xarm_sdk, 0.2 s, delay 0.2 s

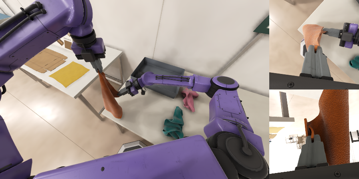R 459 17 987, 1 87 -50, -100 1 0, 3. L 453 77 1218, 8 0 -100, -10 -100 0, 3. Base. Head -11 54. Camera 122 -15 1489, 57 -12 -81, -20 -98 0
right.set_servo_cartesian([459.1, 17.3, 987.5, -179.9, 60.2, -90.2])
right.set_gripper_position(26)
left.set_servo_cartesian([452.6, 76.6, 1217.8, -179.8, -4.6, -5.5])
left.set_gripper_position(25)
base.move(0.0, 0.0, 0.0)
head.move(-11.5, 54.4)

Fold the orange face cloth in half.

right.set_servo_cartesian([452.3, 12.7, 1007.1, -179.9, 52.0, -90.3])
right.set_gripper_position(18)
left.set_servo_cartesian([447.6, 99.9, 1216.4, -180.1, -3.9, 7.1])
left.set_gripper_position(8)
head.move(-11.4, 54.4)
